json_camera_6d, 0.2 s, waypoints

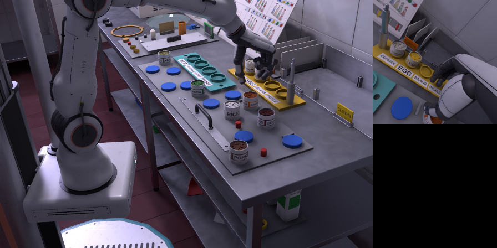R 229 -166 1429, 6 84 54, 91 -26 31, 57, tips 21 27 177, 34 106 178, 9 106 178, -14 57 94, -31 56 84. Camera 722, -5 -85 -53
{"arm": {"position": [0.229, -0.166, 1.429], "rotation": [-0.400, -0.473, 0.785, 0.915, -0.259, 0.310], "gripper": 0.057, "thumb": [0.021, 0.027, 0.177], "index": [0.034, 0.106, 0.178], "middle": [0.009, 0.106, 0.178], "ring": [-0.014, 0.057, 0.094], "little": [-0.031, 0.056, 0.084]}}

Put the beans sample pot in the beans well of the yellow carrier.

{"arm": {"position": [0.239, -0.113, 1.350], "rotation": [-0.404, -0.468, 0.786, 0.914, -0.253, 0.318], "gripper": 0.057, "thumb": [0.021, 0.028, 0.177], "index": [0.034, 0.105, 0.178], "middle": [0.009, 0.105, 0.178], "ring": [-0.014, 0.057, 0.093], "little": [-0.030, 0.056, 0.085]}}
